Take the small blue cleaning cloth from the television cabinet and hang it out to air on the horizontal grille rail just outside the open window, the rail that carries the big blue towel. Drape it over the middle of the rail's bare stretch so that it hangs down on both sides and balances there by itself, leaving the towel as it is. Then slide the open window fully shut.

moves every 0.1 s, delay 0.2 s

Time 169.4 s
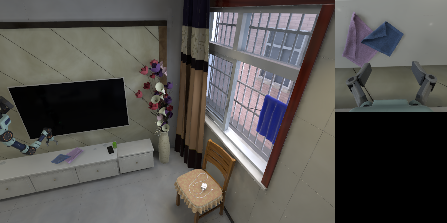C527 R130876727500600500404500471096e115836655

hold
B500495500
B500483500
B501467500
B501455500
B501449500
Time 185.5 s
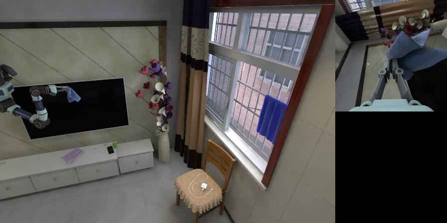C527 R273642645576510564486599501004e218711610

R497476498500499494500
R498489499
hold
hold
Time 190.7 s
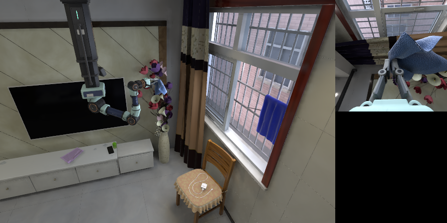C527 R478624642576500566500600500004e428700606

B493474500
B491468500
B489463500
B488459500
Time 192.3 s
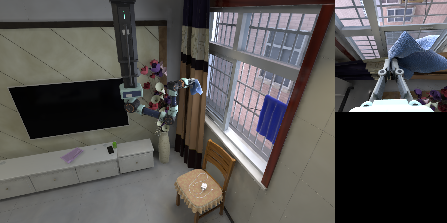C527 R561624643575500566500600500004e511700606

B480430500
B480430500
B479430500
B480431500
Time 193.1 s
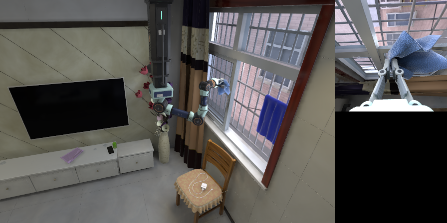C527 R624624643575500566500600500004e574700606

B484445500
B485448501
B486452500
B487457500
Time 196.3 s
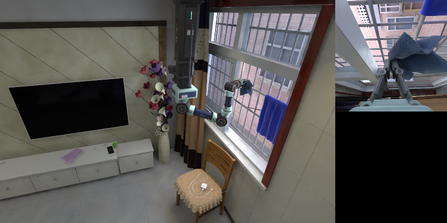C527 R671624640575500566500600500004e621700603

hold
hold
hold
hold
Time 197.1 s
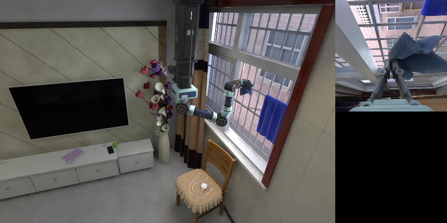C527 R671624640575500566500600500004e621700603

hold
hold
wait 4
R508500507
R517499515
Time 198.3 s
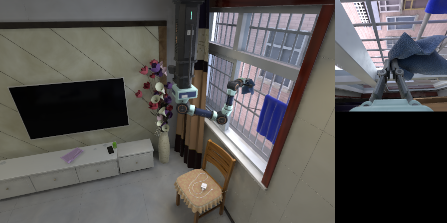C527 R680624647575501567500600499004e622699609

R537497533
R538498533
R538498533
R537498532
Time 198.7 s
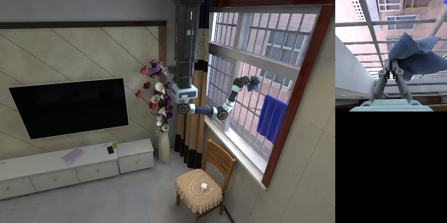C527 R696623662575501567500600499004e624694621

R537498533
R537498533
R537497532
R537499531
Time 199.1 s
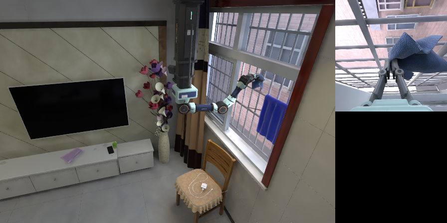C527 R712622676574501567500600499004e625685631

R528508525500502499500
R518518517500504499500
R509526508501504500500
R503531503501504500500
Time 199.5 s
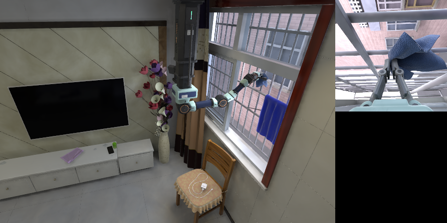C527 R726624688575500566500600499004e624672638

R500534500500505499500
R497533500500505499500
R491528498500506500500
R484520497500507500500
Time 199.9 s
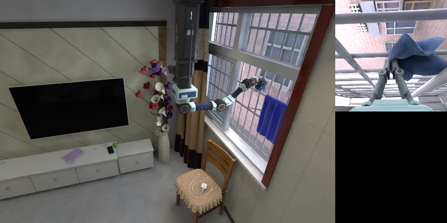C527 R727637689580500560500600500004e624684641

R480517496500508500500
R479515495500508499500
R480515495500508499500
R481517495500508500500
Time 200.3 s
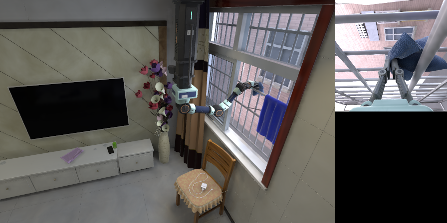C527 R720647688586500551500600500004e620701644

R482520496500508500500
R485521497500508500500
R487522497500508500500
R489522498499506500500
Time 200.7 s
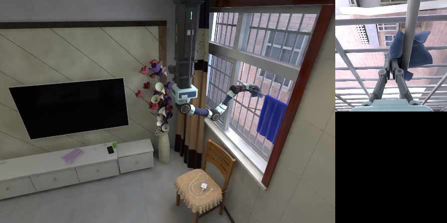C527 R712655686591500541500600500004e615714647

R493522499499504500500
R497522500
R500521500
R500517499
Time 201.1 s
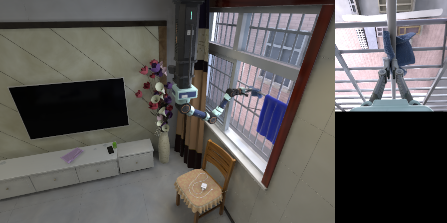C527 R708664685594500533500600500004e609723649

R500510500
R500504500
hold
hold
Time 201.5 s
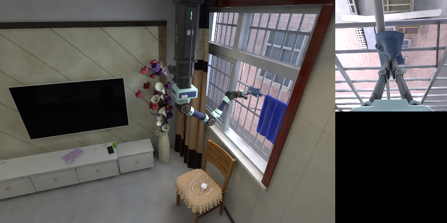C527 R707670685594500533500600500004e606728648

hold
hold
hold
hold
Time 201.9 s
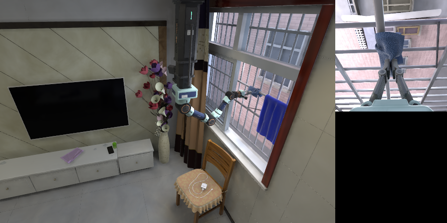C527 R707670685594500533500600499004e606728648

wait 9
R500501500500500500540
R499502499500500500540
R496504496500500500536
R491505492
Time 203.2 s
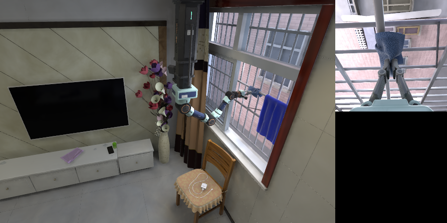C527 R707670685594500533500600499009e606728648

R484508486
R478510481501500500500
R475512478504501502500
R474513477509502504500
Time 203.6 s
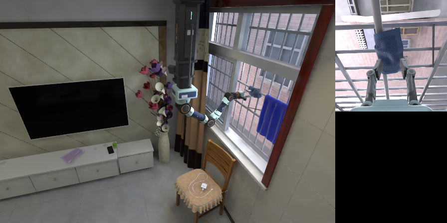C527 R703673681594500533500600499045e603732646

R469517475518503508500
R462522471527504513500
R460524469532505515500
R462524473533506515500
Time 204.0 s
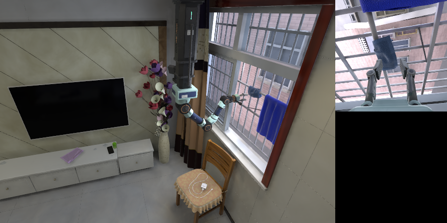C527 R691679671595502531494599514045e596742641

R467523493530505515500
R473521517527505513500
R479520536525504512500
R482519546522504511500
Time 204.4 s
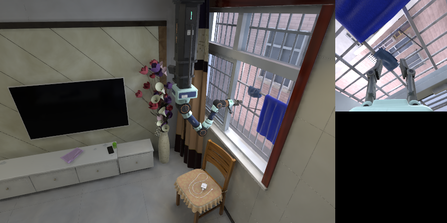C527 R674689661596509526477578558045e585752636

R484518550521504510500
R483518551521503510500
R483518550521503510500
R484518550521503510500
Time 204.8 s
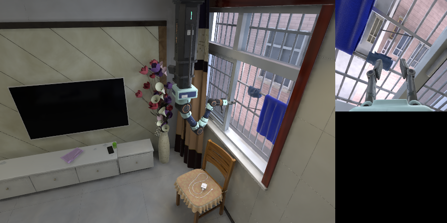C527 R666697680596516525471548583045e577754646

R484518549520503510500
R486516545518502509500
R493512533514502506500
R501509522509501504500
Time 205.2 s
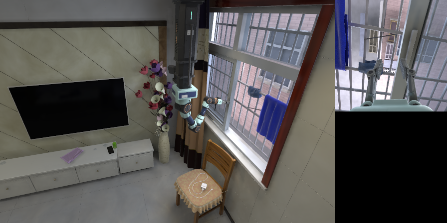C527 R659705702594522526471516594045e571754655

R509508513504500502500
R514507507
R515505504
R513504503
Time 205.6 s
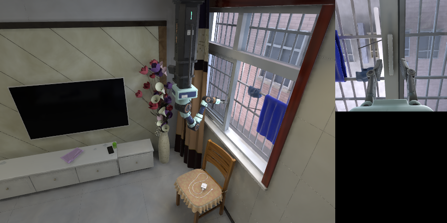C527 R659710713593524527472500596045e570752659

R507503502
R502501500
hold
hold
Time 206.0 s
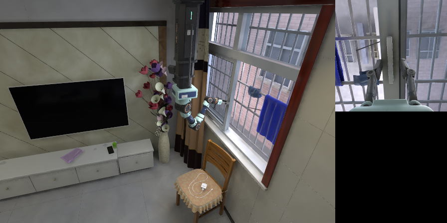C527 R664712714593524527472500596045e572751659

R500500500500500500460
R500500500500500500460
R500500500500500500460
R500500500500500500465
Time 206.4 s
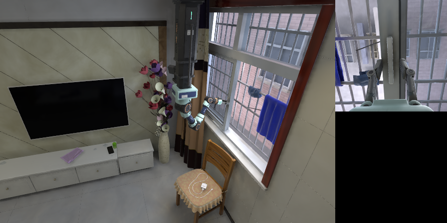C527 R664712714593524527472500596040e572751659

hold
hold
hold
hold
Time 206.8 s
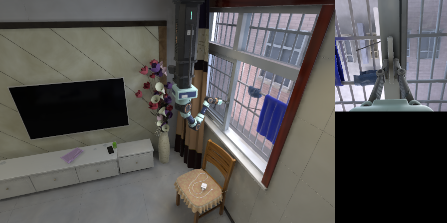C527 R664712714593524527472500596012e572751659

hold
hold
R502500493
R505500484
R509500468
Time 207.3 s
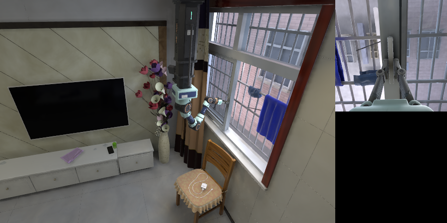C527 R664712714593524527472500596012e572751659

R514500452
R518500439
R519500435
R520500433
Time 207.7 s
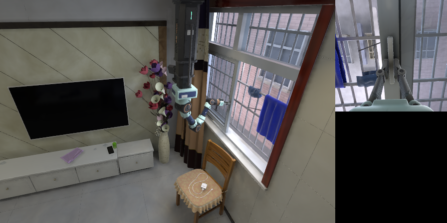C527 R667712704592525531469499595012e573753654

R519500433
R519500433
R519500433
R520500433
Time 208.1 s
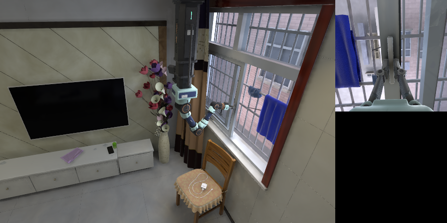C527 R674712681592525531468499595012e575756642

R520500432
R520500432
R519500433
R519499433
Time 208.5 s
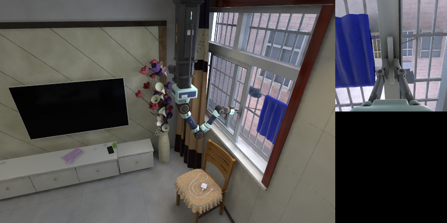C527 R680712658592524531468499595012e578756632

R519499433
R519499433
R519499433
R519499433
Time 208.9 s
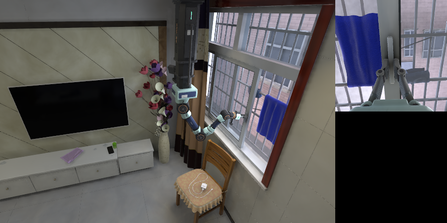C527 R687712635592524531468499595012e582754621

R519499432
R519499432
R519499433
R519499433
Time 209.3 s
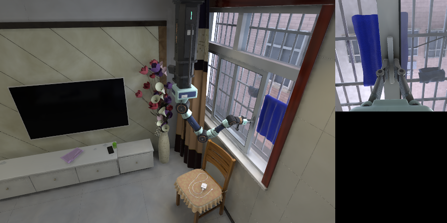C527 R694712612592524531468499595012e587751610

R519499433
R519499433
R519499433
R518499435
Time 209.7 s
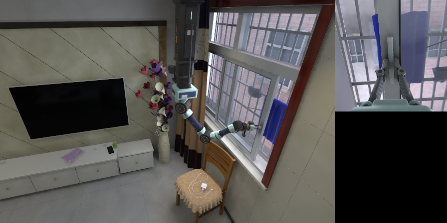C527 R701712589592524531468499595012e591744598

R517499440
R514499448
R512499456
R509499466
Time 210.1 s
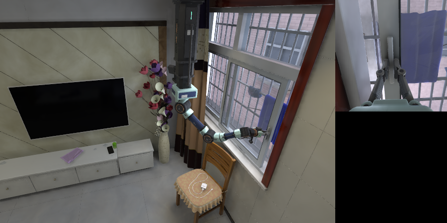C527 R707712567592524531469500595012e596734586

R508499471
R507499473
R507499473
R507498474
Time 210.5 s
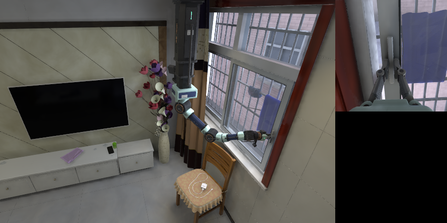C527 R710712557592524530469500595012e598727580

R506498476
R504498482
hold
hold
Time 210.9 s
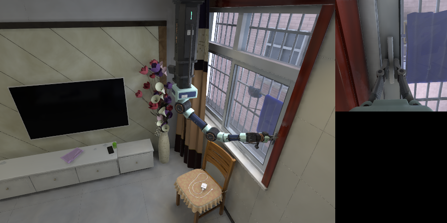C527 R712712552592524530469499595012e600722577

R496498491499503500536
R489498495
R480497495
R475497498
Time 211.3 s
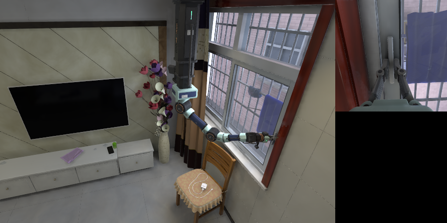C527 R711711551593524529470500595016e599722577

R469496497
R462496496
R458496496
R461495497
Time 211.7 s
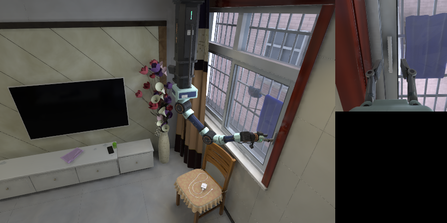C527 R699710550593524527472500596048e593730577

R469496497
R477497497
R488498499
hold
